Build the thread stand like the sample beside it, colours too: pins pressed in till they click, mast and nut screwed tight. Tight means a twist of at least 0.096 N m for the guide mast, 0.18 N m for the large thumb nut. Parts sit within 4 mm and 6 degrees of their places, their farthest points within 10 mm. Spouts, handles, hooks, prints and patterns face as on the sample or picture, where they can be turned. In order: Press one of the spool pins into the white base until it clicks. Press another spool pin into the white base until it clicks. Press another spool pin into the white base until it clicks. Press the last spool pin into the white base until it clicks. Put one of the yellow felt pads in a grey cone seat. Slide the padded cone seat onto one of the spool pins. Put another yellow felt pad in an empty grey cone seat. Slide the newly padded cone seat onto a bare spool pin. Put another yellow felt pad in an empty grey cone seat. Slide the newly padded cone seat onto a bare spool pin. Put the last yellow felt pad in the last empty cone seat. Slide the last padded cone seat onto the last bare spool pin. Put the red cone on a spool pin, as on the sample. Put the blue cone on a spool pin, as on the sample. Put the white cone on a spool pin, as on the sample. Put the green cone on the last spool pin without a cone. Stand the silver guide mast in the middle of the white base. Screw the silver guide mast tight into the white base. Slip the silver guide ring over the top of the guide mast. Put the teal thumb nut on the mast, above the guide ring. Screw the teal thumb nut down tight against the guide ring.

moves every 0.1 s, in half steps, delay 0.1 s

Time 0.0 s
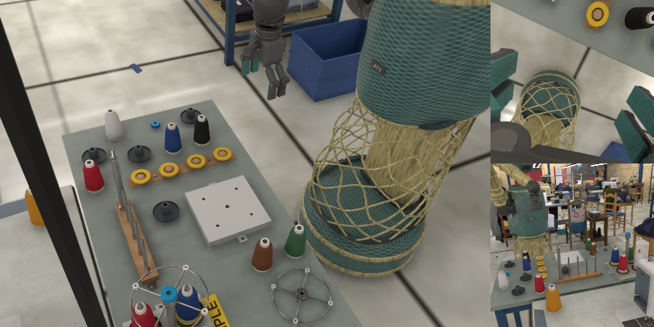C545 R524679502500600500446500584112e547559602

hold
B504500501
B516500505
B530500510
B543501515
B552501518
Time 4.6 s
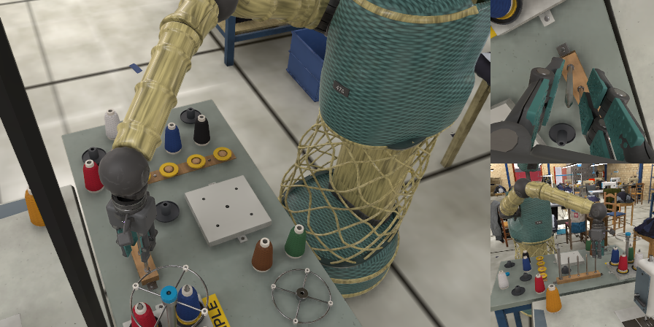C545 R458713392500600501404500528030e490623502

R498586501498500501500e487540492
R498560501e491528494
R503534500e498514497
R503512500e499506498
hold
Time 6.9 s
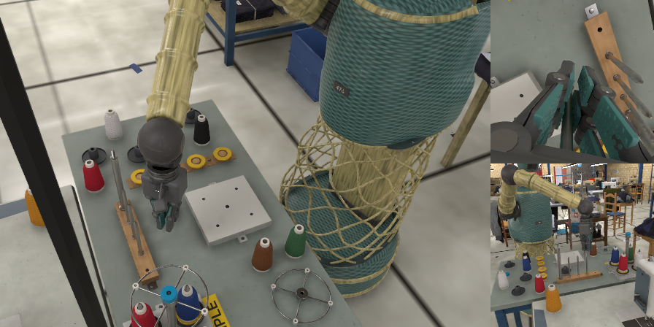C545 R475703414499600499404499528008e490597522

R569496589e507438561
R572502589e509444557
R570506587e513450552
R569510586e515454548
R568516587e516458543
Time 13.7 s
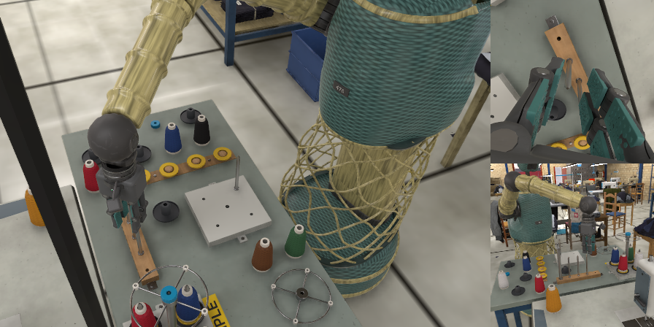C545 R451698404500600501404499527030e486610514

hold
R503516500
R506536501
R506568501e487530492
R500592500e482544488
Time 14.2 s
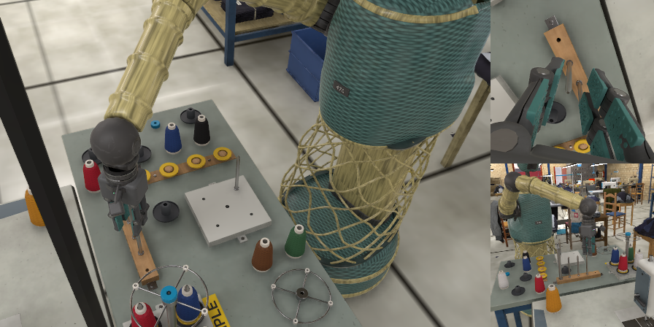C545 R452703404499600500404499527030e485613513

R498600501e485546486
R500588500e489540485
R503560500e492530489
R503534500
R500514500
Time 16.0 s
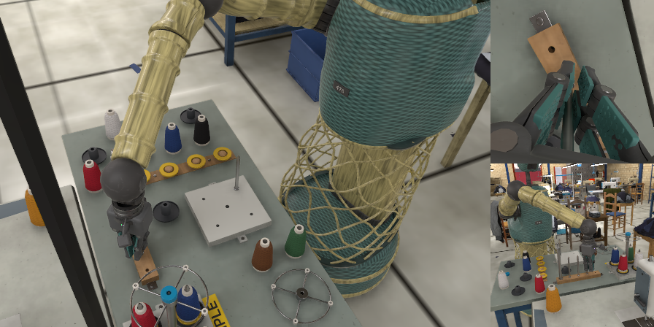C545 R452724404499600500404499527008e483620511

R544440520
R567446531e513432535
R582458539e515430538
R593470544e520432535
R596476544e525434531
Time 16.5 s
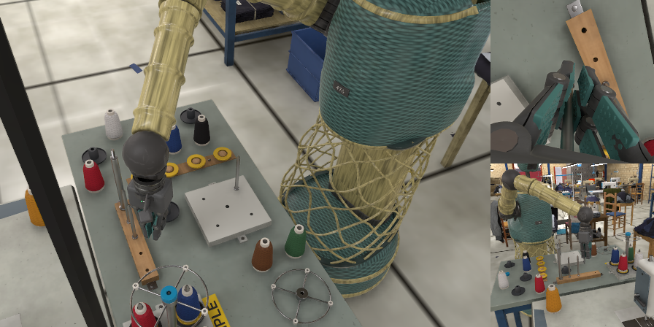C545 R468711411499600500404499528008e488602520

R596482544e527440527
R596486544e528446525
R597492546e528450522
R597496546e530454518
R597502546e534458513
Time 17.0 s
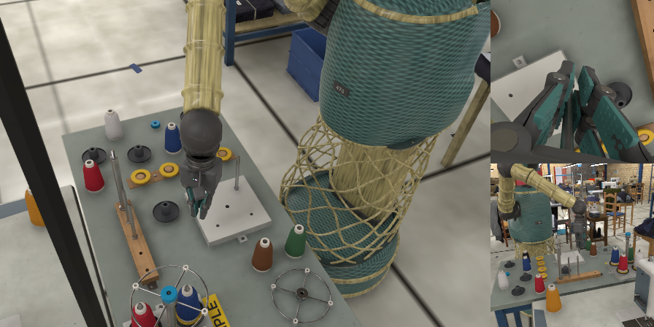C545 R494707423499600500404499527008e496586527

R596508544e535464507
R592518542e534472500
R581528538e531480492
R556534526
R528530512502500499500
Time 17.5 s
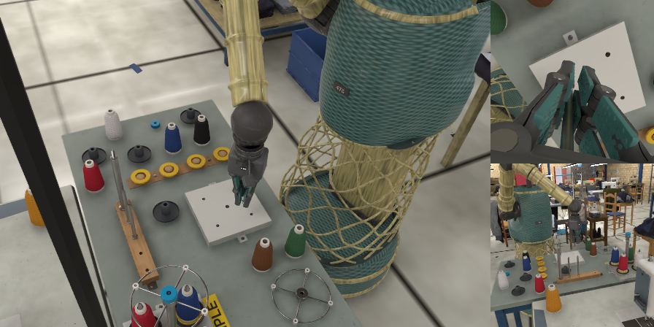C545 R517712435499600500404499527008e505579526

R510518503
R501506502
hold
hold
hold
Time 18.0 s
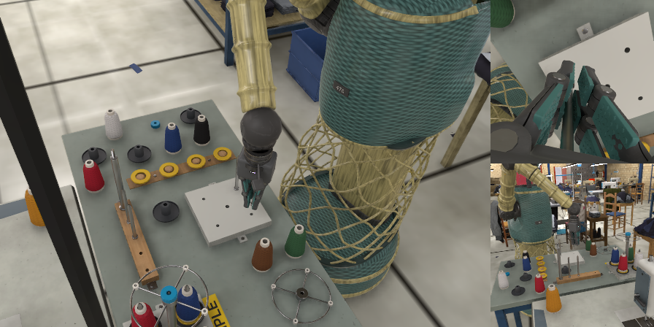C545 R519715436499600501404499527008e505579525

hold
R499498498
hold
hold
R502500499
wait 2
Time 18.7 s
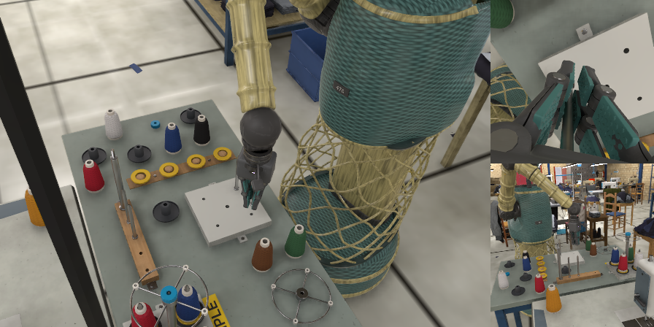C545 R519715435499600501404499527008e505580525

R500508503
R499518506
R499528506
R500532503500502500500
R501530502
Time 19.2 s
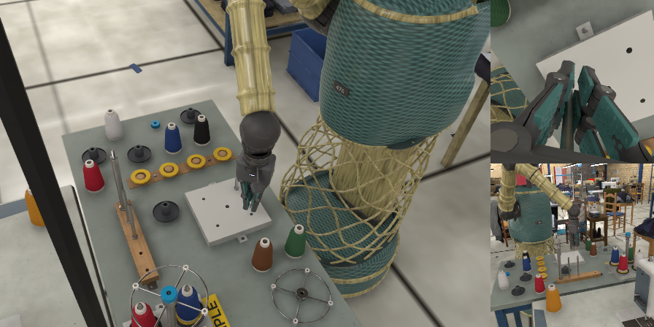C545 R519720436499600501404499528008e505581523

R501524502
R500520500
R500520500e493514490
R501526502
R501528502
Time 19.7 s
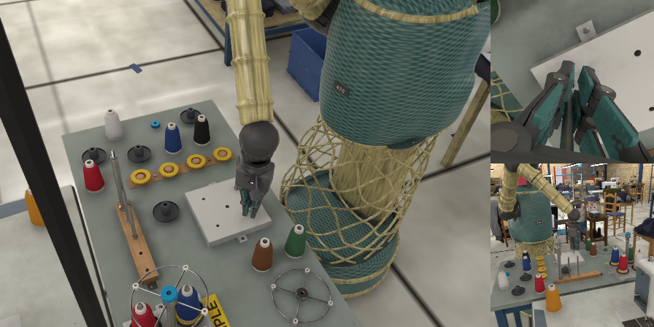C545 R519725436499600501404499528008e505584520

R501534502
R500534500
R500536500
hold
hold
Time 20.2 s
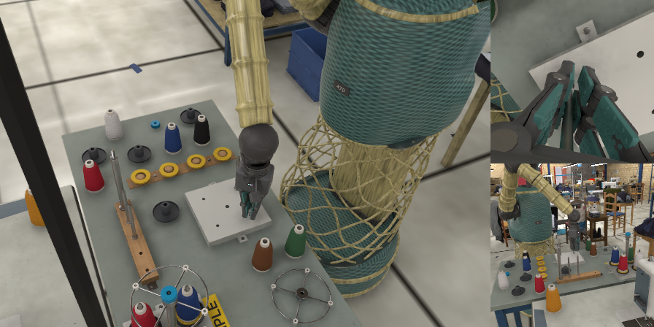C545 R519726436499600501404499528008e504585519

R501526502
R501516502
R500506500
R500498500
R500496500
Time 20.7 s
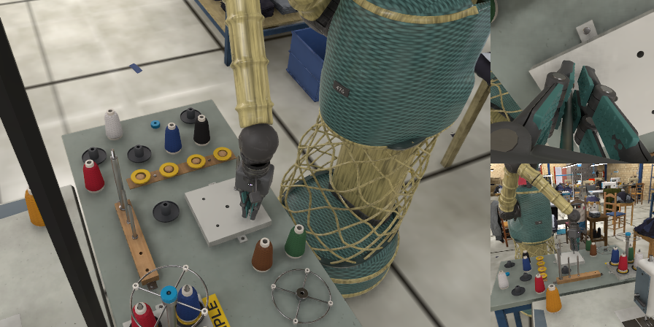C545 R519726436499600501404499528008e505584520

hold
hold
R502496499500500500522
hold
hold
hold
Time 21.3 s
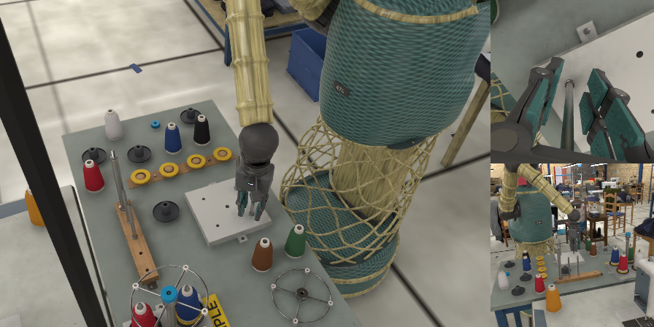C545 R519726436499600501404499528030e505584520

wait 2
R501492502
R501480502
R500462500
R500446500e497480530
R500432500
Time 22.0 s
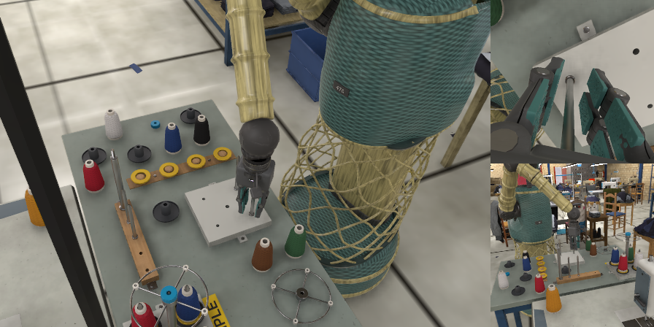C545 R519720436499600501404499528030e505580524

R497424500
R490418497
R478420494e491480539
R447432484e476498532
R416448476e466514522
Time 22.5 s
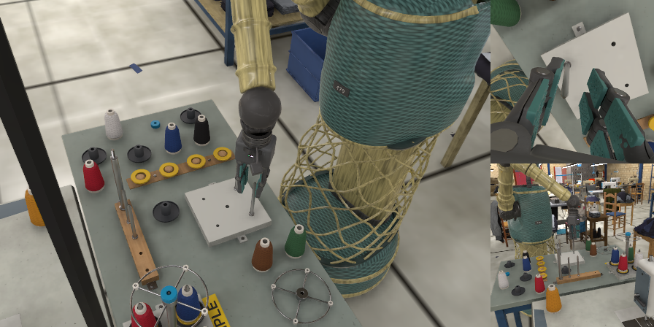C545 R516699435499600501404499528030e504574534

R399464472e461526511
R395474470e461532504
R392482470e460536496
R391488468
R391492468
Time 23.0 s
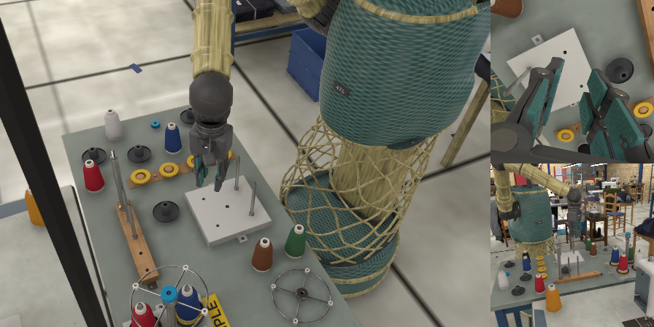C545 R488690428500600501404500528030e493583535

R392496470
R392504470e466552480
R392510470
R395522470
R406530472
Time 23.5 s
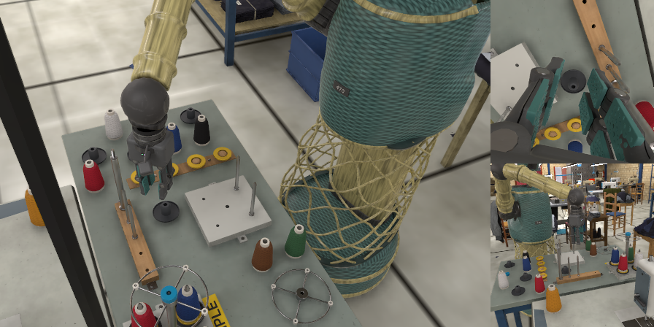C545 R458691419500600501404500528030e484598528

R436536480
R467534489
R489520495
hold
R502500499498500501500
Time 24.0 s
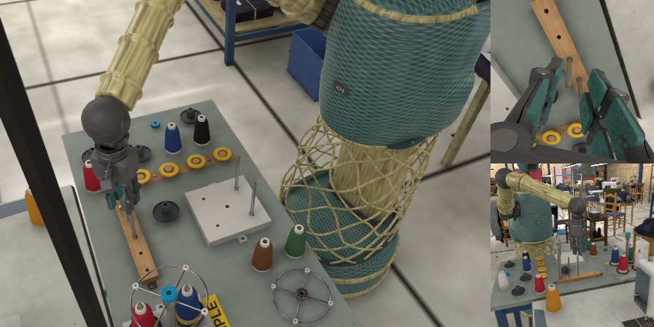C545 R446698416500600501404500528030e482606524

hold
R502502499
R503516498e493510500
R505536496500498500500
R503566498
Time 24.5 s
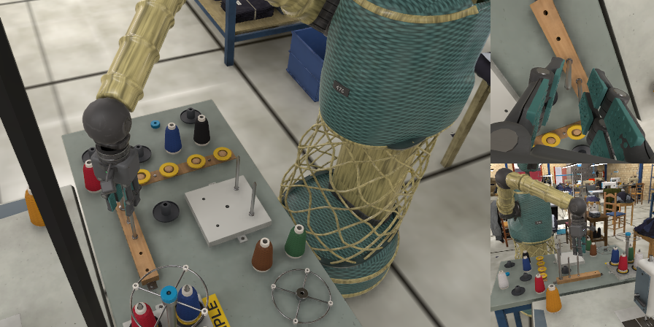C545 R446700415500600501404499528030e481607524

R502592499
R503598500
R501588502e486542488
R500562500e489532495
R500536500
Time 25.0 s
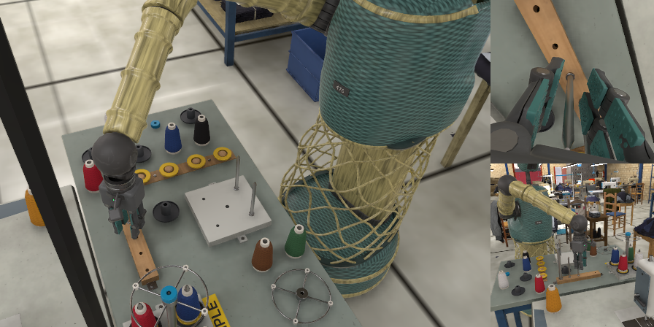C545 R447723415500600501404500527030e478618520

R500512500
hold
hold
R500500500500500500470
hold
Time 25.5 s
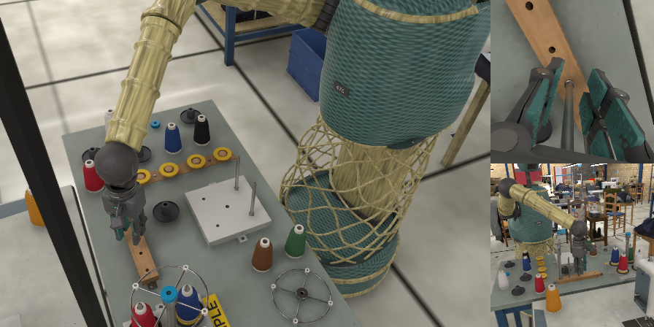C545 R447726415500600500404500528030e477618519

hold
hold
hold
hold
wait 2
R502480499
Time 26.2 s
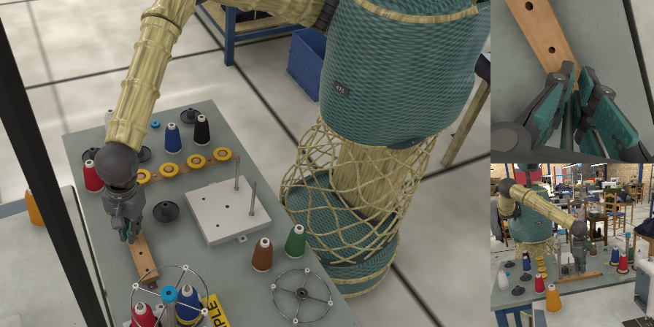C545 R447726415500600501404500527008e477619519

R504458502
R521442515500492500500
R542440531500484500500
R561448547500476500500e501436556
R575458559502470499500e498440563
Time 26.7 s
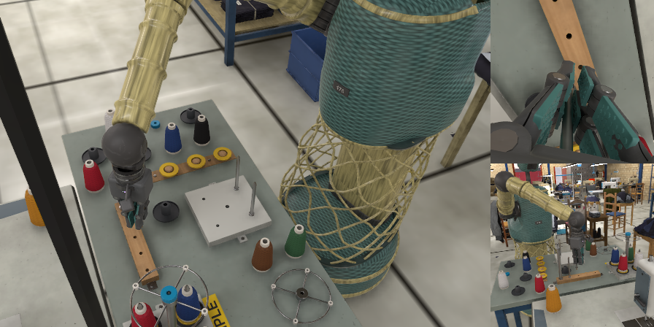C545 R455713421499600500401499517008e479606528

R583472564502466499500e502444560
R586482564502464499500e504450556
R588490564502464499500e501458553
R587498566502464499500
R583510564502466499500
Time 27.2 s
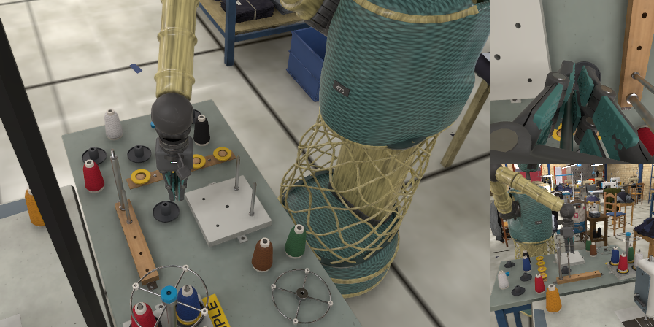C545 R478709439498600500401498484008e480592543

R575522557503468498500
R551530537503478498500e493502515
R526530518500490497500
R509520506
R504506502500498500500
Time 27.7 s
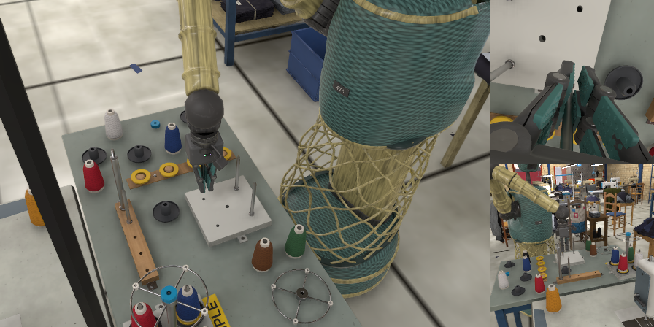C545 R489715447500600500405500468008e480591547

hold
hold
R498508501
R498518501
R500526503
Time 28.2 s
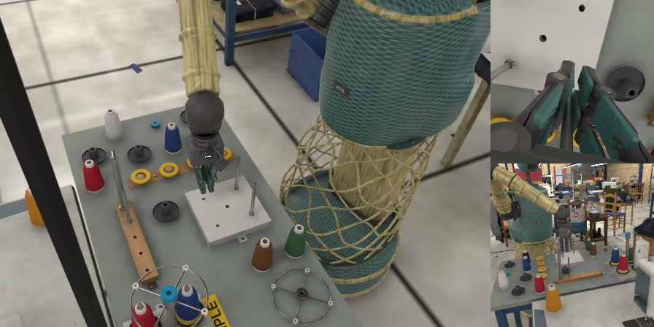C545 R489717448499600500405500467008e479592546

R501530502
R500528500
R500522500
R500520500
R502520499
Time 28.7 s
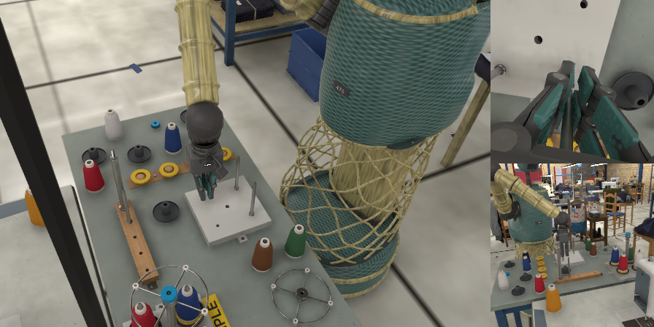C545 R489724448499600500405500467008e479594543

R500526500
R500528500e493516490
R500534500e490518490
R501534502e493516490
hold
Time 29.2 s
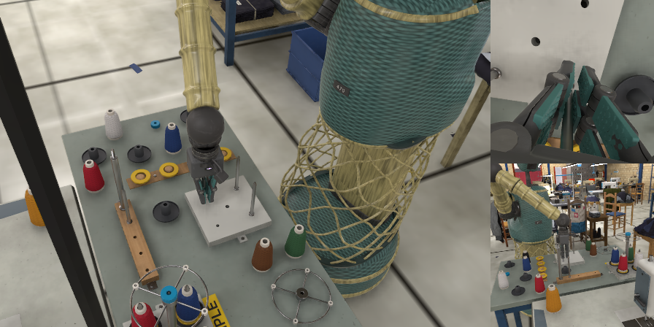C545 R489726448499600501405499467008e478596541

R501536502
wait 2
R500526500
R500516500
R500506500
R501498502
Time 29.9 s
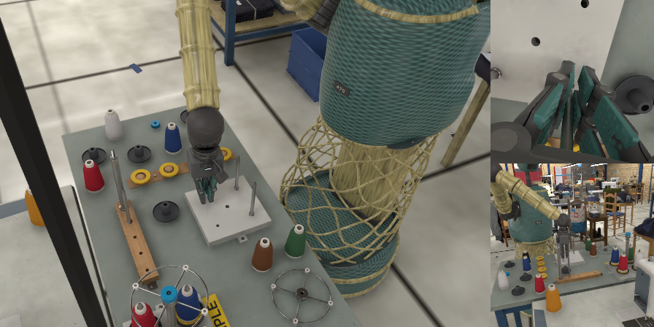C545 R489726448499600501405499467008e479595541

R501496502
hold
hold
R500496500500500500522
hold
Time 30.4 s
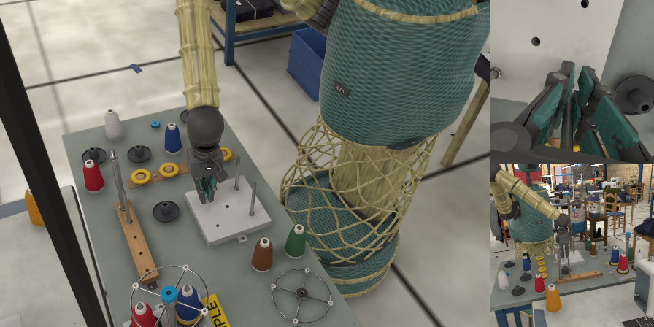C545 R489726448499600500406499467009e479595542

hold
hold
hold
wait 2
R500492500
R500482500
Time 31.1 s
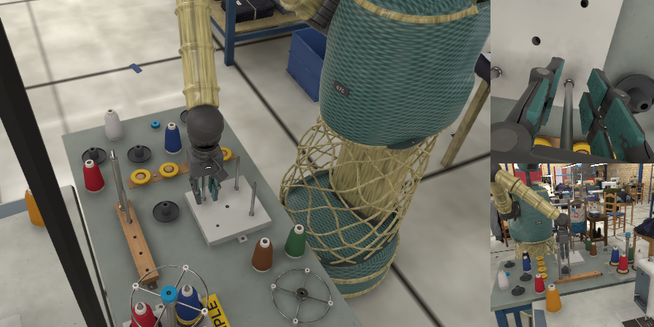C545 R489726448499600500405499467030e479594542

R502462499
R502444499e505480524
R500430500e505476531
R498424501e508474531
R493420497502498499500e507476530
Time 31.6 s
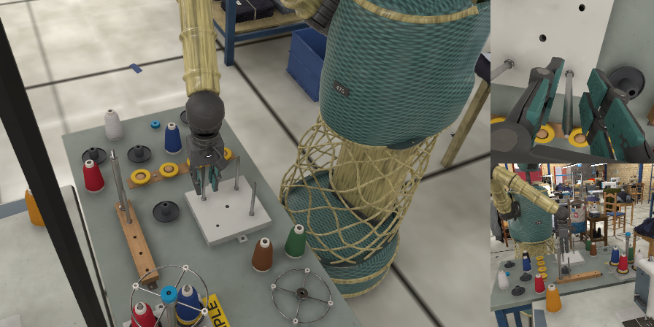C545 R489712448499600500405499467030e480588549

R483420490502492499500e502484526
R452434478500482500500e488504518
R424450466500470500500e475528506
R406466459500464500500e468544493
R402478457500462500500e468550483
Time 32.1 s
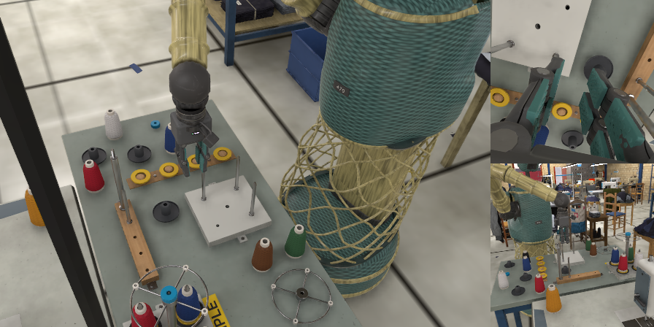C545 R477694442500600500412500452030e476592553

R402488457500462500500e471552477
R402498457500462500500e473556470
R404512459498462501500e475560466
R413524462498466501500e479560464
R440532472500476503500
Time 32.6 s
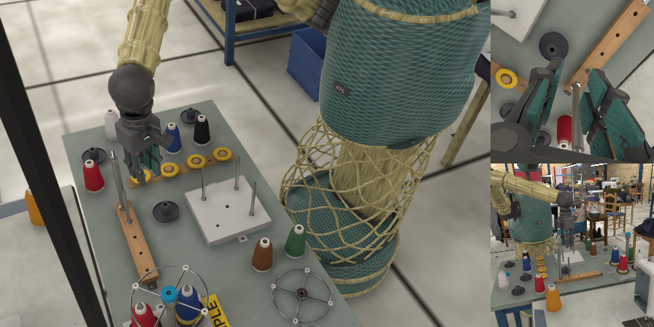C545 R451693431501600500434501425030e469607545

R469532485500486503500
R491522494
R497506500
hold
hold
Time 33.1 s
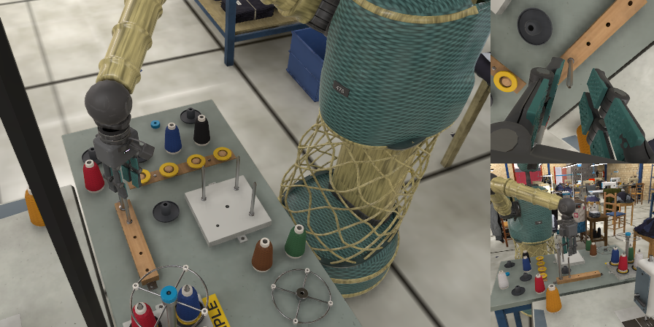C545 R444698428500600500441500419030e468611542

R503518498
R503538498
R503568498
R502590499e483542487
R500598500e483548487
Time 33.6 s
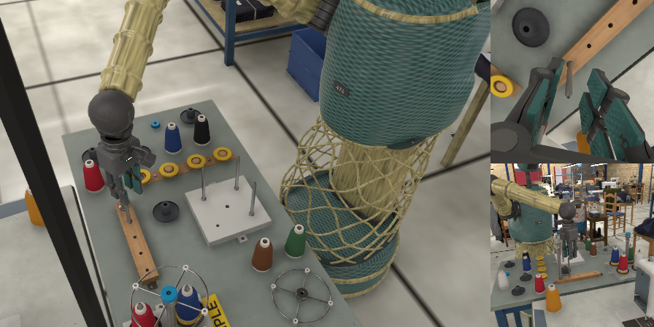C545 R445708428500600500441500419030e467616540

R500590500e486544488
R503562500
R503534500
R501514502
hold
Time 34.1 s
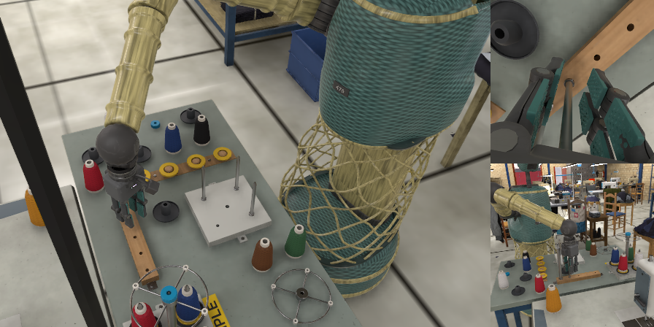C545 R445726428500600500441500419030e464623537

hold
R500498500500500500470
hold
hold
hold
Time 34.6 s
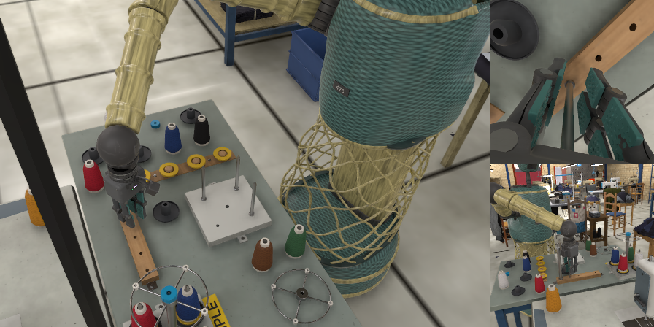C545 R445726428500600500441500419008e464623537

hold
hold
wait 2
R502480499
R502456499
R506426498
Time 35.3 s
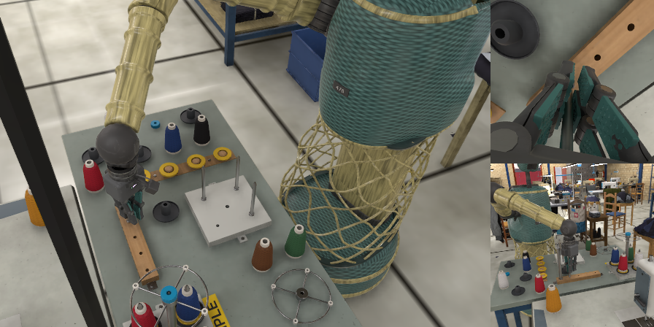C545 R445722428500600500441500419008e465621538

R516408498e513456515
R543412498e516452516
R572430500e521450509
R594456497e526452501
R605476496e525460494
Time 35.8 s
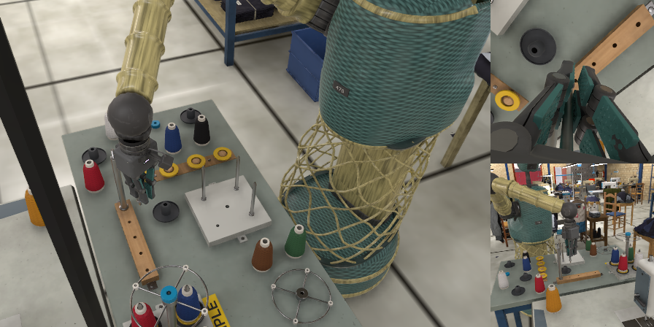C545 R459702428499600500441499419008e470608541

R608494496e525468490
R608506496e524474485
R608518496e524480478
R604528497e525484472
R596538497e522492469
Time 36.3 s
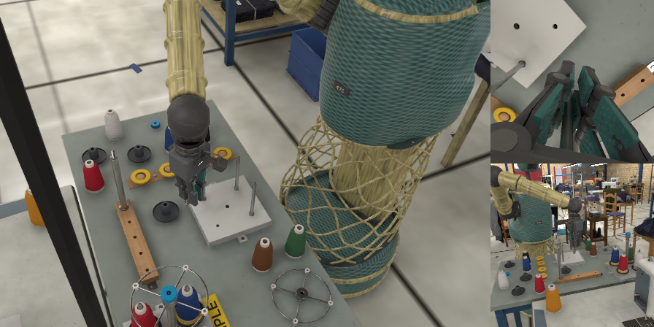C545 R488705427499600500441500419008e477601536

R585546498e518500467
R558544498e512508472
R527536500500500500500e504510482
R508518501
hold
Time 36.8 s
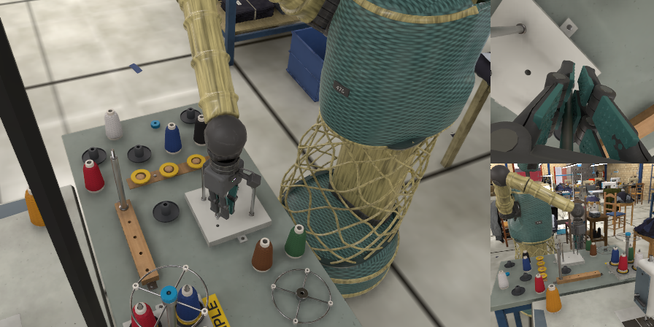C545 R501715427499600501441500419008e480602530

R500498500
hold
R500502500
R500508500
R500516503
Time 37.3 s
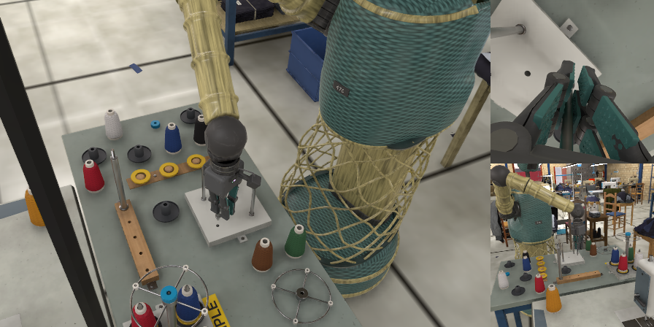C545 R501716427499600500441500419008e480602530

R500526503
R500532503
R500530503
R500522500
R500518500
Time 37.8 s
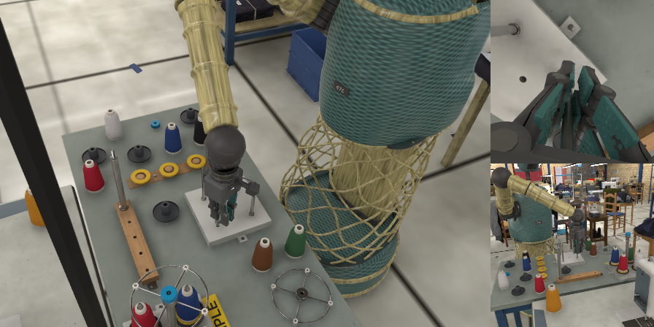C545 R501723427499600500441500419008e480605528

R500520500
R500526500e494516495
R500528500
R500534500
R500534500
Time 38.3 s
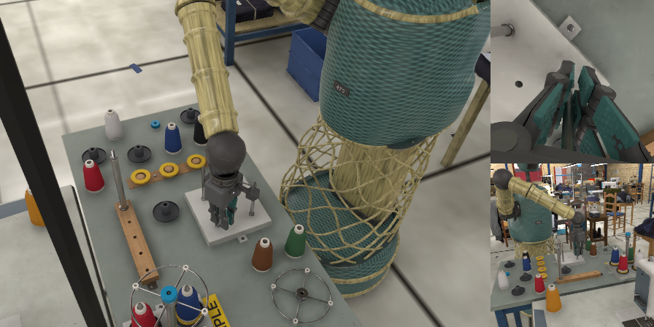C545 R501726427498600500441499419008e479606526

R500536500
hold
hold
R500526500
R500516500
R500508500
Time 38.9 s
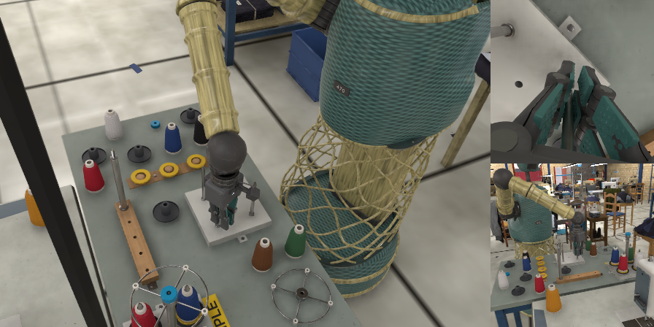C545 R501726427498600501441500419008e480606526

R500498500
hold
hold
R500498500500500500522
hold
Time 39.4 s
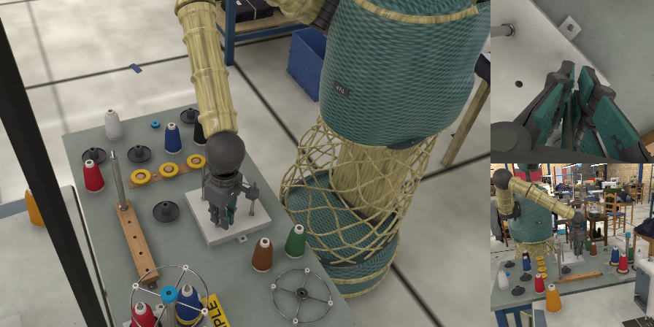C545 R501726427499600500441500419009e479606527

hold
hold
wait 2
R502490499
R502480499
R500462500e499486516
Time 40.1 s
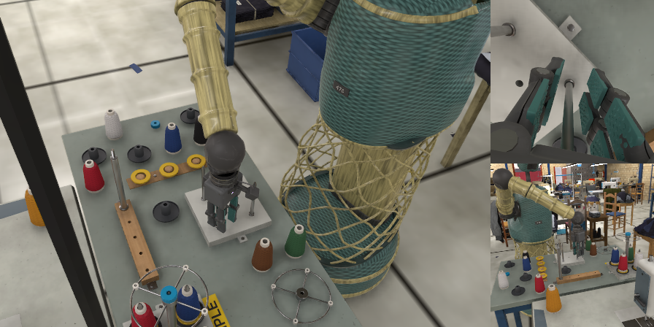C545 R501725427499600500441500419030e480605528

R498444501e499480523
R500430500e503472525
R501424502
R495420504500502500500
R484422512500504500500
